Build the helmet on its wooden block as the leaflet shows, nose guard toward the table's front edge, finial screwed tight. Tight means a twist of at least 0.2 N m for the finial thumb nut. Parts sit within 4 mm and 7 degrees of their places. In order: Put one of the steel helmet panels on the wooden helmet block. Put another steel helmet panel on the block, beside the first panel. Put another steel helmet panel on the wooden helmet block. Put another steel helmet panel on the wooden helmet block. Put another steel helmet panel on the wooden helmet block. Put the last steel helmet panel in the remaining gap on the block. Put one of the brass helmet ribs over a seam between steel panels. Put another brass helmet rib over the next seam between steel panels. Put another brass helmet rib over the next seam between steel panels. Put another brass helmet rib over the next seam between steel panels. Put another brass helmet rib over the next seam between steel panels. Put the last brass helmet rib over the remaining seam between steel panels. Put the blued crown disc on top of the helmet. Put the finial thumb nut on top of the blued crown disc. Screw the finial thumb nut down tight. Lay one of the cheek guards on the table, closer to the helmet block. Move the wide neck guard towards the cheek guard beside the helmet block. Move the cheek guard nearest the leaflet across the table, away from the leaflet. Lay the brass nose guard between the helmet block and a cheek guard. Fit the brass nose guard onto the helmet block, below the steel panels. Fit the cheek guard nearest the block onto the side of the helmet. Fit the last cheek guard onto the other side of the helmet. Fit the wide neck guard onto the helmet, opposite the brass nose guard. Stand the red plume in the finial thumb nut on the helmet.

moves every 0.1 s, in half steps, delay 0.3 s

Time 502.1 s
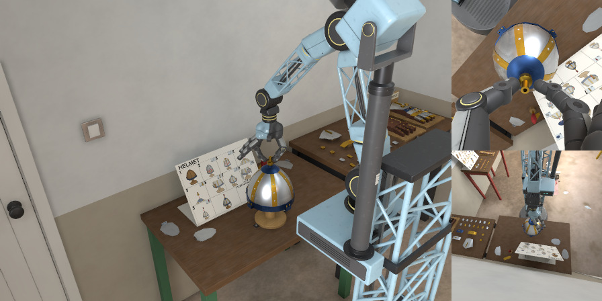C529 R535716619500600500400500510022t500477676i530625657m500522678r470624657e589569552

R500500500498412501500
R500500500498412501500
R502500499500412500500
R502500499500412500500
R500500500500412500500
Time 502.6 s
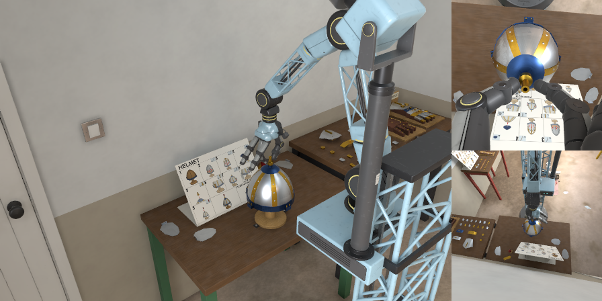C529 R535716619500600500424500435022t500477676i530625657m500522678r470624657e591569554

R500500500500412500500
R502500499500410500500
R502498499500412500500
R501500502500426500500
R500500500500444500500
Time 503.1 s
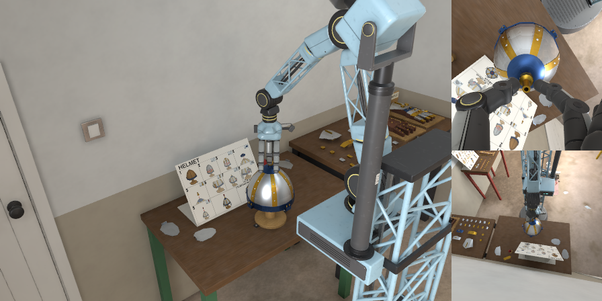C529 R536716619500600500493500400022t500477676i530625657m500522678r470624657e592569555

R499500498498468501500
hold
hold
hold
Rt500503500m500497500
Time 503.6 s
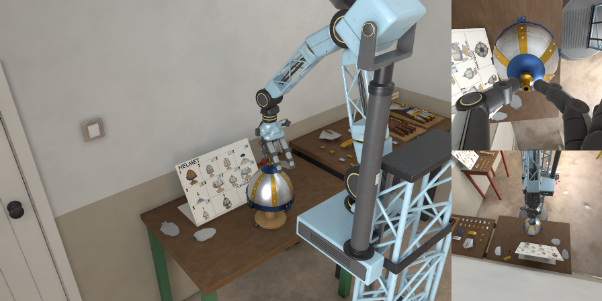C529 R536716619500600500543500410022t500477676i530625657m500522678r470624657e594569556

Rt500505500m500494500
hold
Rt500505500m500494500
Rt500505500m500494500
Rt500499500m500494500
Rt500501500m500497499
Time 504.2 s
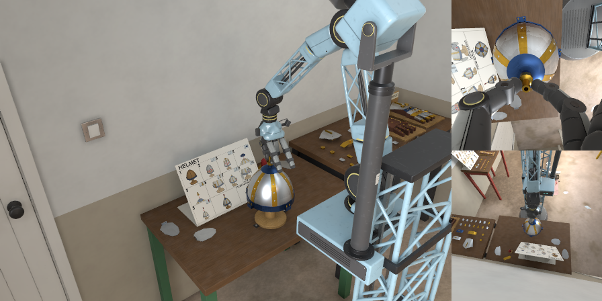C529 R536716619500600500542499409013t500480676i530625657m500517678r470624657e594569556

Rt500505498i500497502m500493496r500498502
Rt500510496i500493506m500488494r500493506
Rt500511496i500493506m500486494
R500500500500508500500i500492506r500492506e494498493
R500500500502526499500i500492506m500485494r500492506
R500500500502548499500i500492506r500492506
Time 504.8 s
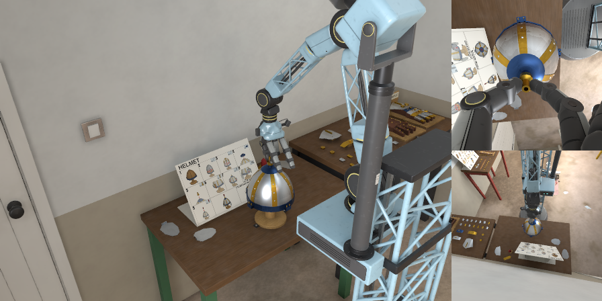C529 R536716619500600500542499409008t500482676i530622659m500514678r470622659e594569556

R500500500500570500500i500492505r500492505
R500500500500582500500i500492505r500492505
R500500500500588500500i500492505r500492505
R500500500502588499500i500492505r500492505
R500500500502588499500i500492504r500492504
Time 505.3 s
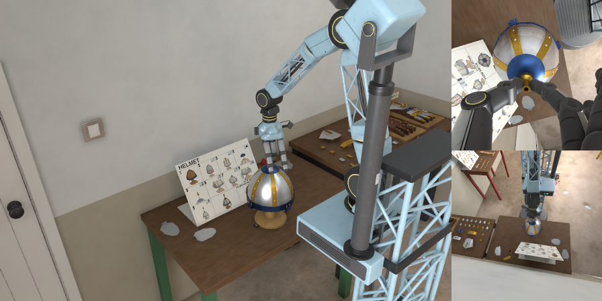C529 R536716619500600500512500401007t500483676i530610668m500513678r470610668e592569555

R500500500500588500500
R500500500500590500500
R500500500500590500500i500496501r500496501
R499500498500590500500
R499500498500588500500
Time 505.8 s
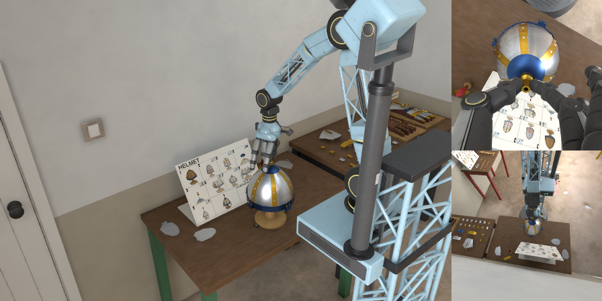C529 R536716619500600500438500421007t500483676i530598675m500513678r470598675e591569554

R499500498499588498500
R499500498499588498500
R499500498500590500500
R499500498500590500500
R499500498500588500500
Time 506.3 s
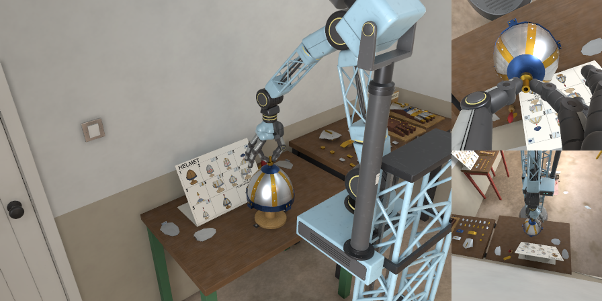C529 R536716620500600500401500490007t500483676i530594676m500513678r470594676e589569553

R498500499499588498500
R498500499499588498500
R498500499500588500500
R498500499500590500500
R498500499500590500500
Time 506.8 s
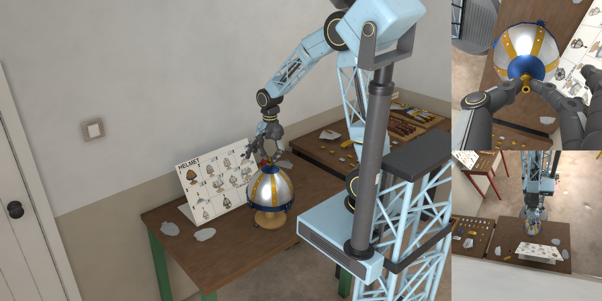C529 R536716620500600500423500564007t500483676i530594676m500513678r470594676e588569552

R498500499500588500500
R498500499500588500500
R498500499500588500500e487502489
R498500499500590500500
R498500499500590500500
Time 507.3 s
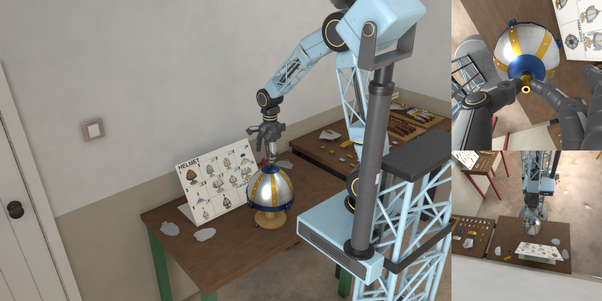C529 R536716620500600500492500600007t500483676i530594676m500513678r470594676e587569550

R498500501500588500500
R498500501500588500500
R498500501500588500500
R498500501500590500500
R498500501500590500500
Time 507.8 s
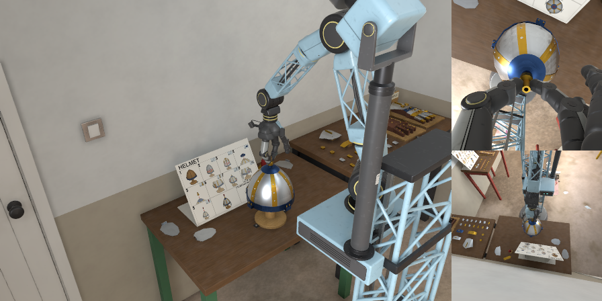C529 R536716620500600500566500575007t500483676i530594676m500514678r470594676e584569548

R498500501500588500500
R498500501500588500500
R498500501500590500500
R498500501500578500500
R498500501500560500500
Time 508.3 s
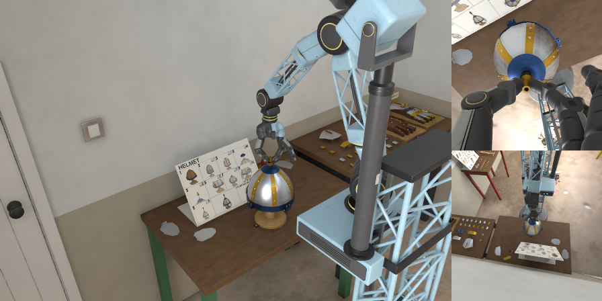C529 R536716619500600500600500505007t500483676i530594676m500514678r470594676e582570546

R498500501500536500500
R500500500500516500500
hold
hold
Rt500506498m500489496
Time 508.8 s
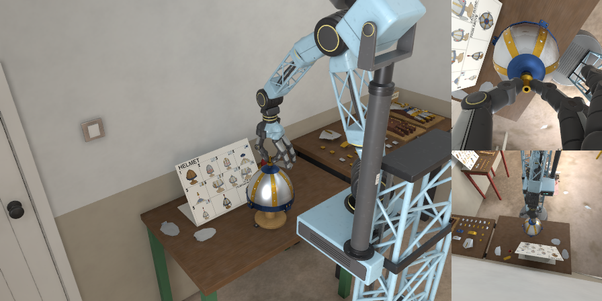C529 R536716619500600500585500447007t500483676i530594676m500514678r470594676e580570545

Rt500502499m500497499
Rt500499500m500501500
hold
Rt500499500m500501500
Rt500499500m500501500
Rt500496500i500504498m500504500r500504498
Rt500493499i500513494m500507499r500513494
Rt500494500i500520489r500520489
Rt500497500i500517490m500503500
R500500500500496500500i500515490m500501500r500515490
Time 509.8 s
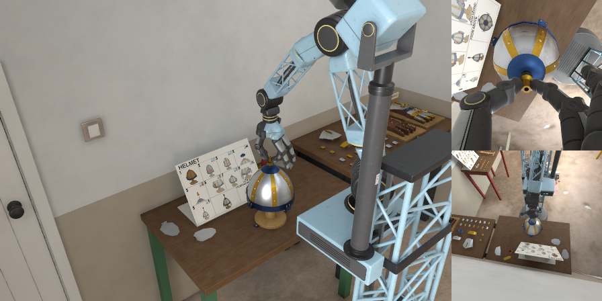C529 R536716619500600500584500446012t500481676i530595676m500516679r470595676e580570545

R500500500500478500500i500511492r500511491
R500500500500456500500i500509493r500509493
R501500502500432500500
R501500502501416502500i500503497r500503497
R501500502501410502500r500501499
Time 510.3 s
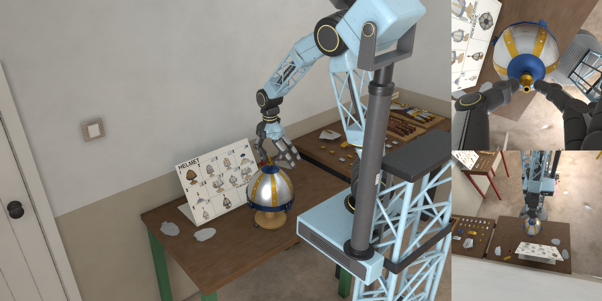C529 R536716619500600500587500451023t500476676i530619662m500522678r470619662e580570545

R500498500498410501500i500501499
R500500500500410500500
R500500500500412500500
R502500499500412500500
R500498500500412500500
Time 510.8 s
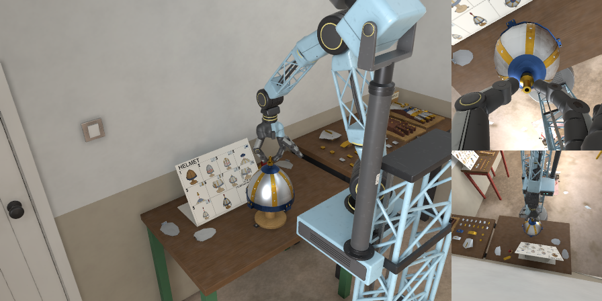C529 R536716620500600500598500520023t500476676i530624657m500522678r470624657e582570547

R498500501500412500500
R500500500498412501500
R501500502498412501500
R501500502500412500500
R500498500501410502500
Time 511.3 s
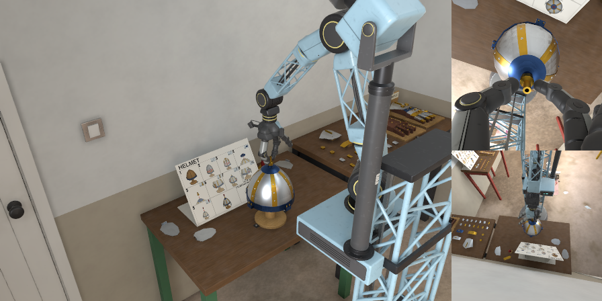C529 R536716620500600500554499584023t500476676i530625657m500522678r470625657e585569549

R499498498501410502500
R500500500500412500500
R498500501500412500500
R498500501498412501500
R500500500498412501500
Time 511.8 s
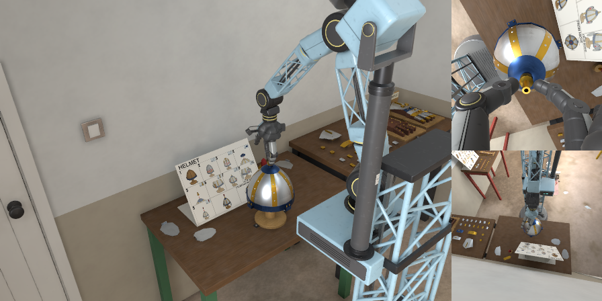C529 R536716620500600500477500597023t500476676i530625657m500522678r470625657e587569550

R502500499500412500500
R500500500500412500500
R500500500500412500500
R500500500500412500500
R499500498500410500500
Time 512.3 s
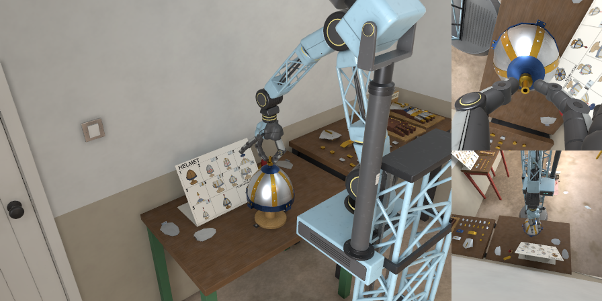C529 R535716620500600500414500552023t500476676i530625657m500522678r470625657e588569552

R501498498500410500500
R502500499500412500500
R500500500498412501500
R500500500498412501500
R500500500500412500500e500500500
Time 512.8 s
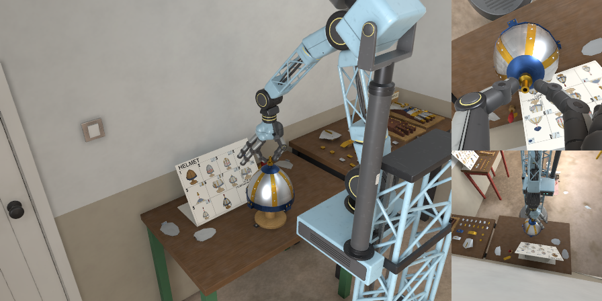C529 R535716619500600500403500474023t500476676i530625657m500522678r470625657e590569553

R502500499500412500500
R499500498500412500500
R502500501500412500500
R502500501501410502500
R500500500501410502500
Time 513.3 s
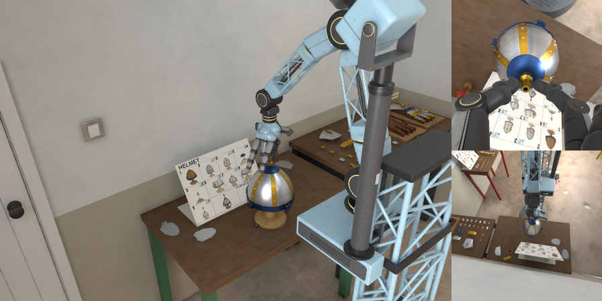C529 R535716619500600500451500413023t500476676i530624657m500522678r470624657e591569554

R500500500500422500500
R500500500500438500500
R500500500500462500500
R502500499500484500500
R500500500
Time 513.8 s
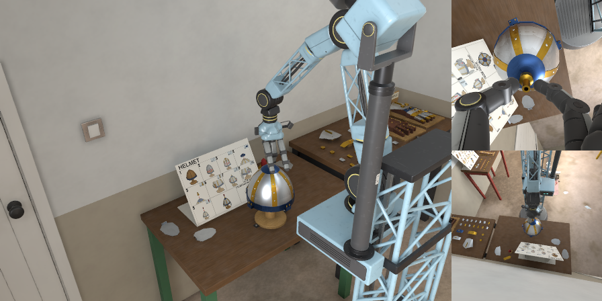C529 R536716619500600500526500403023t500476676i530624657m500522678r470624657e593569555

R500500500500500500500
hold
hold
Rt500503500m500497500
Rt500505500m500495500
hold
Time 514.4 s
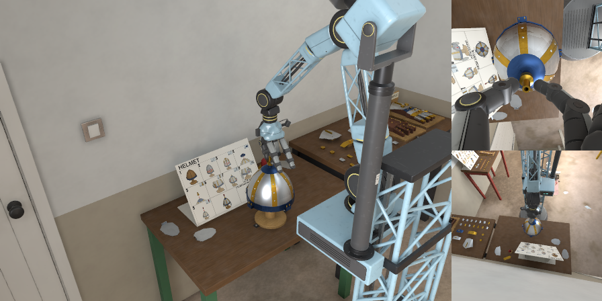C529 R536716619500600500543500410023t500476676i530624657m500522678r470624657e593569555

Rt500505500m500495500
Rt500505500m500495500
Rt500505500m500495500
Rt500499500m500498500
Rt500503499i500499501m500495498r500499501
Rt500507497i500494505m500489495r500494505
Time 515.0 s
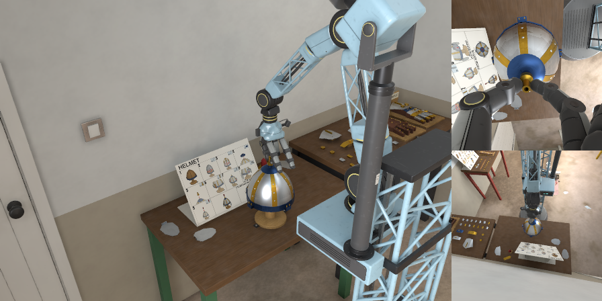C529 R536716619500600500542500409011t500481676i530624657m500516678r470624657e593569555

Rt500510496i500493506m500485493r500493506
R500500500500512500500i500492506m500486494r500492506
R500500500500530500500t500510496i500492506m500485494r500492506
R500500500500554500500i500492506r500492506
R500500500500572500500i500492505r500492505
R498498501500584500500i500492505r500492505
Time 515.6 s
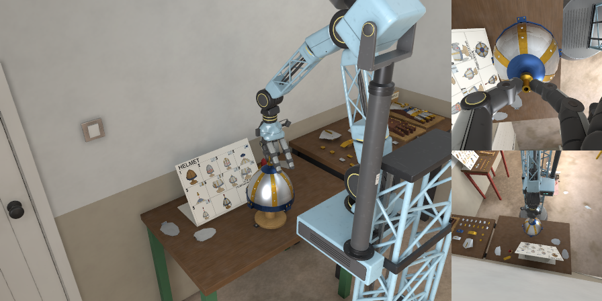C529 R536716619500600500540500408008t500482676i530618662m500514678r470618662e593569555

R498498501500588500500i500492505r500492505
R498500501500590500500i500492505r500492505
R500500500500590500500i500492505r500492505
R500500500502588499500i500492504r500492504
R500500500502588499500
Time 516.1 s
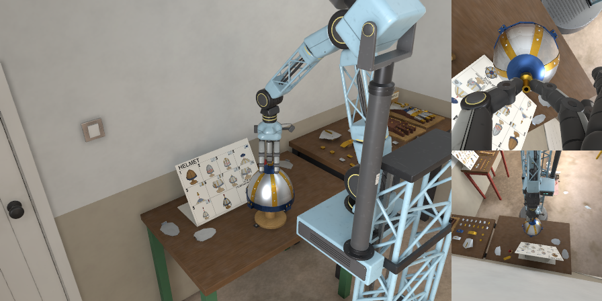C529 R536716619500600500478500402007t500483676i530606670m500513678r470606670e592569555

R500500500500588500500
R498500501500590500500i500497501r500497501
R500500500500590500500
R499498498499588498500
R498500499499588498500
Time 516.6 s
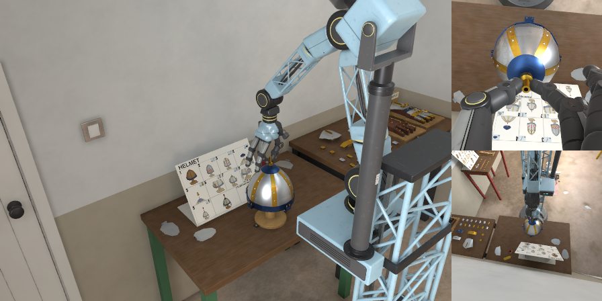C529 R536716620500600500415500448007t500483676i530596676m500513678r470596676e591569554

R498500499500588500500
R499498498502588499500
R499500498500590500500
R498500501500590500500
R498500499500588500500e487500491
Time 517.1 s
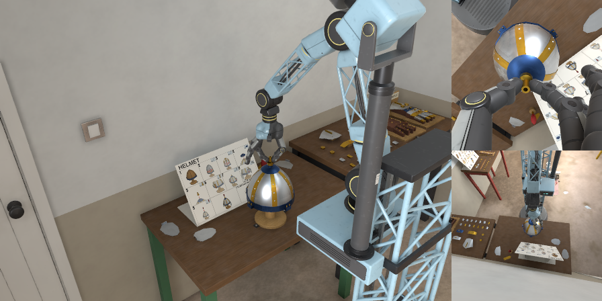C529 R536716620500600500403500524007t500482676i530594676m500513678r470594676e589569553

R498500499499588498500
R498500499499588498500
R499500498500590500500
R499500498500590500500
R498500499500588500500
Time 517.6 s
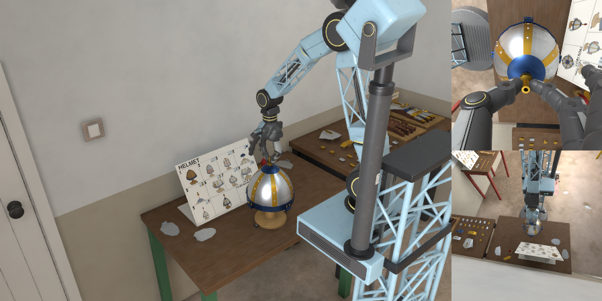C529 R536716620500600500450500586007t500483676i530594676m500513678r470594676e587569551

R498500499500588500500
R498500499500588500500
R498500501500590500500
R498500501500590500500
R498500501500588500500
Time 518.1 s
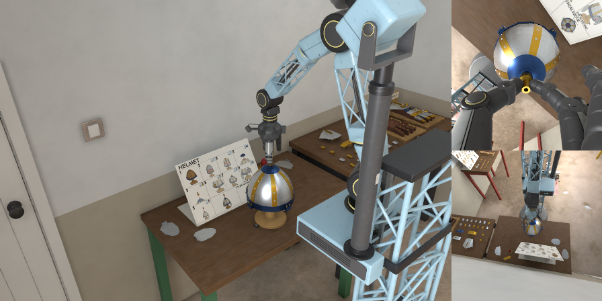C529 R536716620500600500527500596007t500483676i530594676m500513678r470594676e585569549

R498500501500588500500
R498500501500588500500
R498500501500590500500
R498500501500590500500
R498500501500590500500
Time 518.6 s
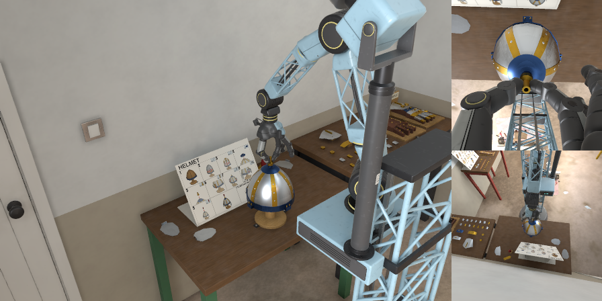C529 R536716620500600500588500548007t500483675i530594676m500514678r470594676e583569548

R500500500500588500500
R500500500500574500500e484502488
R498500501500556500500
R498500501500532500500
R500500500
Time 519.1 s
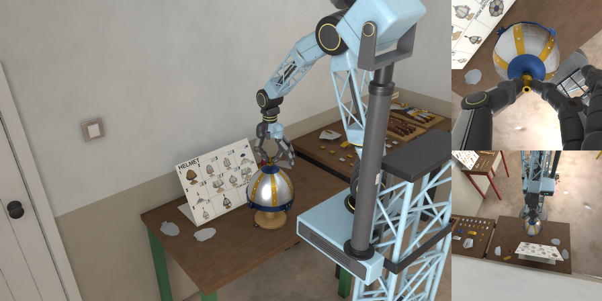C529 R536716619500600500595500470007t500483675i530594676m500514678r470594676e581570546

hold
hold
Rt500505498m500491496
Rt500501500m500498500
Rt500499500m500501500
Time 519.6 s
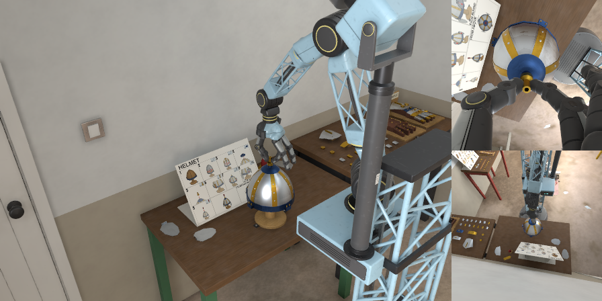C529 R536716619500600500584500446007t500483675i530594676m500514678r470594676e579570544

hold
Rt500499500m500501500
Rt500499500m500501500
Rt500495500m500504500
Rt500493500i500514493m500507500r500514493
Rt500495500i500520489m500505500r500520489
Rt500498500i500520488r500522487
Ri500516489r500516489
Ri500512491r500511491
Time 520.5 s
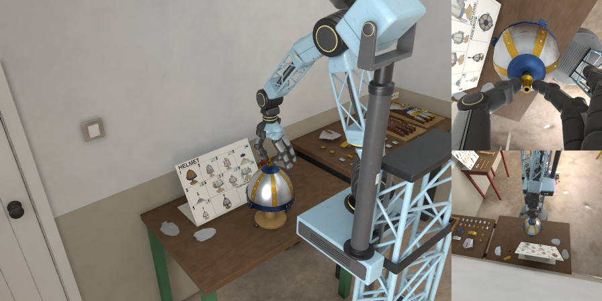C529 R536716619500600500584500446019t500477676i530601673m500520679r470601673e579570544

R500500500500492500500i500508493r500507494
R500500500500474500500i500505496
R500500500500450500500r500503498
R501498502500428500500
R501498502500416500500
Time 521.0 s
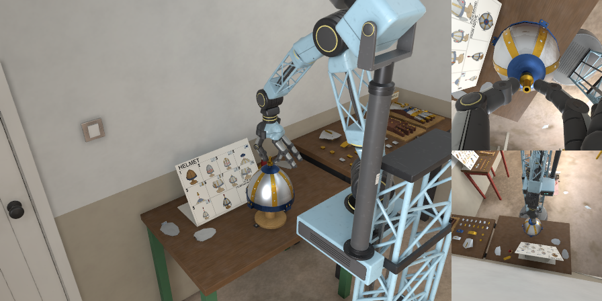C529 R536716619500600500586500450022t500476676i530622659m500522679r470623659e579570544

R500500500501410502500
R500500500499410502500
R500500500498412501500
R501500502500412500500
R500500500500412500500
